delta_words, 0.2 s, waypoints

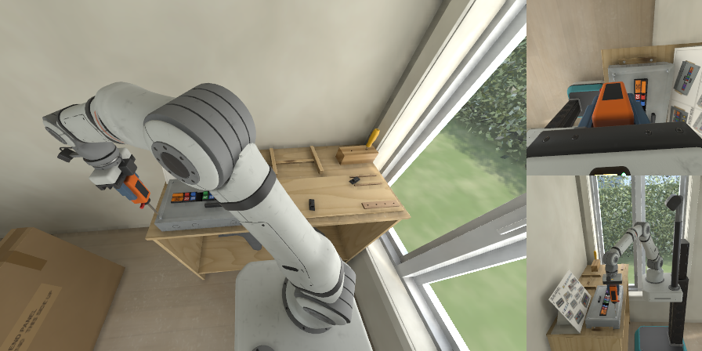R -394 435 321, 1 100 0, -11 1 99, 42. Base. Head -5 49. Camera 694, 0 76 66, 100 0 0

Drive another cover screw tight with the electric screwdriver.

R left 3 down 5 near 1 close 12 B500500500
